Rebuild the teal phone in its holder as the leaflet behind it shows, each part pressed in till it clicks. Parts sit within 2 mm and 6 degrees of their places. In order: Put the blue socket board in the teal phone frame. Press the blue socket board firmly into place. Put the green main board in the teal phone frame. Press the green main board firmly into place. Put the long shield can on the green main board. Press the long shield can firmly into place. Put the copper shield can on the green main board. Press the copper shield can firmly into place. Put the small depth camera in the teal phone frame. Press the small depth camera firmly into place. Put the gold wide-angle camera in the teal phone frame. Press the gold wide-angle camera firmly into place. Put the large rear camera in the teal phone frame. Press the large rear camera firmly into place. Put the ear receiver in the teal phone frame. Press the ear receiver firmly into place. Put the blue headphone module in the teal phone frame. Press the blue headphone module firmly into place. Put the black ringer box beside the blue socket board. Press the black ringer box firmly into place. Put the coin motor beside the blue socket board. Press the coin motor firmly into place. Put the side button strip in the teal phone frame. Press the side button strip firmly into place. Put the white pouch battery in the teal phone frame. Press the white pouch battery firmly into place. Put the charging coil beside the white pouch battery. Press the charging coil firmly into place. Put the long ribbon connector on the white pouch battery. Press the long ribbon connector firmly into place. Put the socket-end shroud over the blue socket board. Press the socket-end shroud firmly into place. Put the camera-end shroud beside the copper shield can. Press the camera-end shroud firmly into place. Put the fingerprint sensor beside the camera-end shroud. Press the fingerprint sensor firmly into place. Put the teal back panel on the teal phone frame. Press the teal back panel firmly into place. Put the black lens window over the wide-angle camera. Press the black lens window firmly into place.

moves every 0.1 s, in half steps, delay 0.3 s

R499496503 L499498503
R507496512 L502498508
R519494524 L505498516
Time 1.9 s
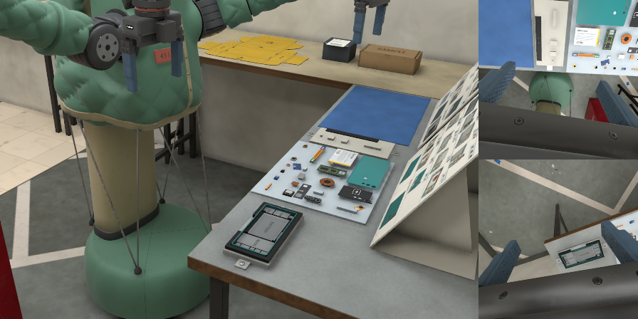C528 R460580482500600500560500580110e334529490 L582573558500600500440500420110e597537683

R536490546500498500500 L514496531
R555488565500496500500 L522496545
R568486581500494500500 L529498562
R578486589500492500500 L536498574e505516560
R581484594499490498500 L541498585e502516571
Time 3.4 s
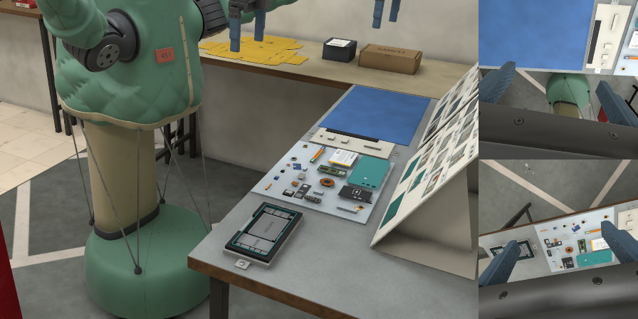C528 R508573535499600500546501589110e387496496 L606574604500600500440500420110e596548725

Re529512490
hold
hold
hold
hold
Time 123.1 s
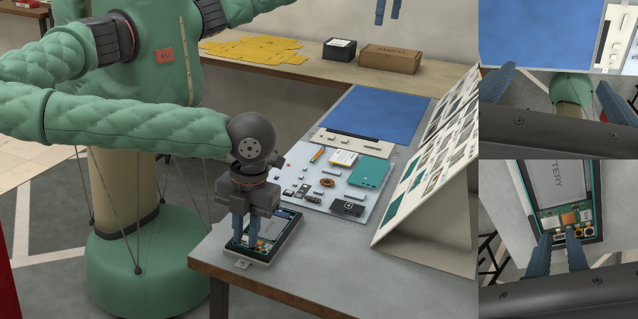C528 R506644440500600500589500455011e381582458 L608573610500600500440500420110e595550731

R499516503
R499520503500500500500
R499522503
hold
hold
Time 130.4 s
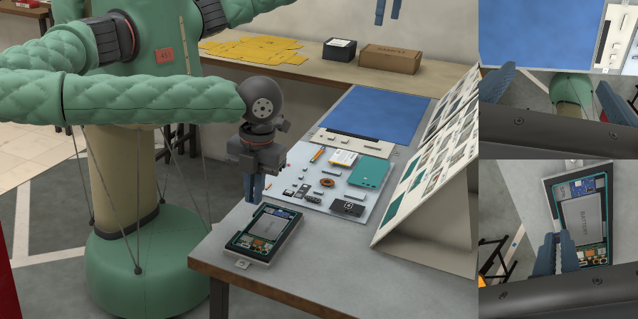C528 R509635459500600501589500454008e382578458 L608573610500600500440500420110e595550732

R488518468
R492518482
R496516493e511500498
R498512501
hold
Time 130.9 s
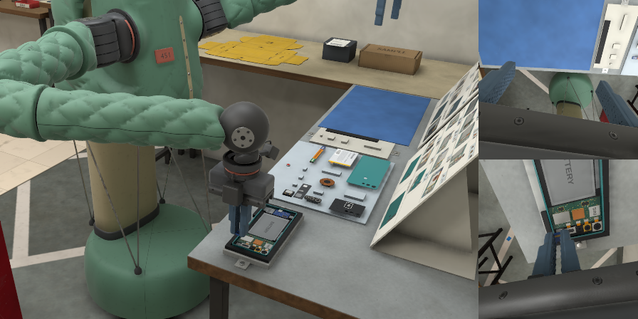C528 R503640442500600501589500454008e377581459 L608573610500600500440500420110e595550732

hold
R501496502
hold
hold
hold
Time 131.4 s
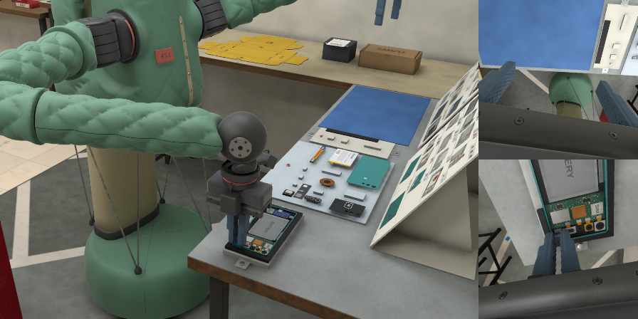C528 R503643440500600500589500454008e377581459 L608573610500600500440500420110e595550731

R500496504
hold
R500496504
hold
hold
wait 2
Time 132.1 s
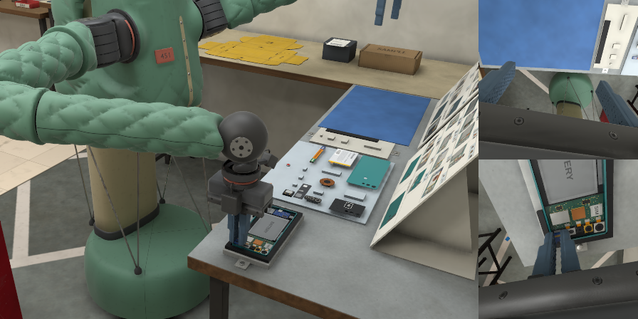C528 R503643441500600500589500454008e377581459 L608573610500600500440500420110e595550731

hold
R498498501
R498500501
R499500503
R499498503500500500504
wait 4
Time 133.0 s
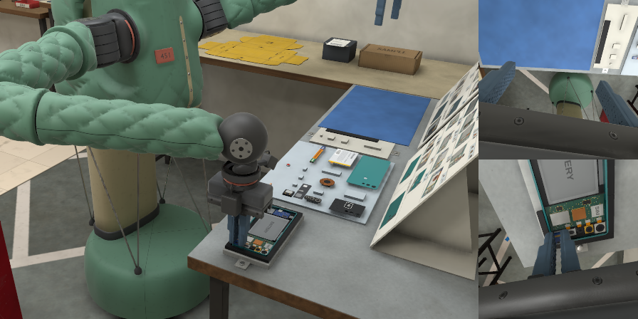C528 R503644441500600500589500454008e377582459 L608573610500600500440500420110e595550731

R499492503
R499490503
hold
R499494503
hold
hold
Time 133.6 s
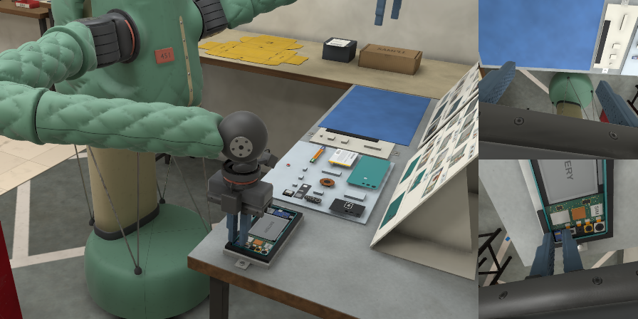C528 R503643441500600500589500454012e377581459 L608573610500600500440500420110e595550731

R506498503499500498488
R515502505
R512504505
R504506502
R498506501
R497510502
